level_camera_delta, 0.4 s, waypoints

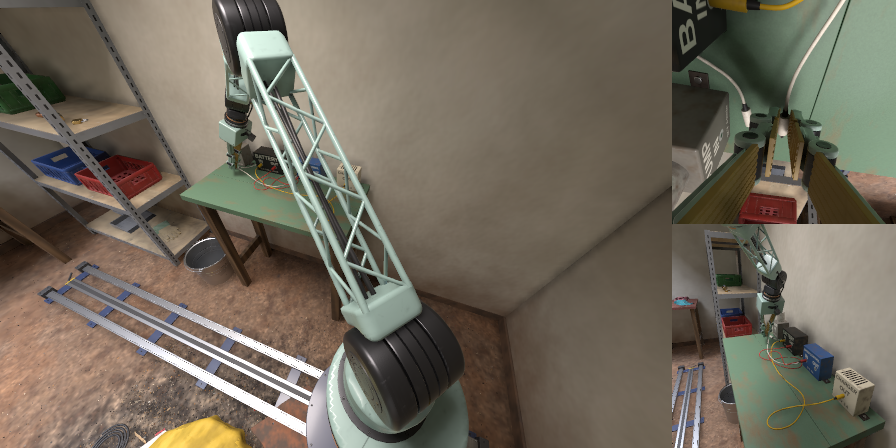R -508 571 996, -39 91 13, -32 0 -95, 11. Base. Camera 628, 0 70 71, 100 0 0

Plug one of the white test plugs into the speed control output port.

R600456460499549499489 B500500500
